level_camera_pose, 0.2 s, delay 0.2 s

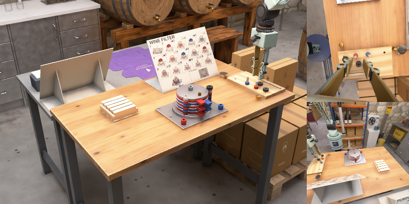R 553 815 1775, -2 100 -1, -35 1 94, 43. Camera 899, -1 48 88, 100 2 0
R638704694498600499465501594043

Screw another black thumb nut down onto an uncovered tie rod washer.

R644710698500600500461500592043
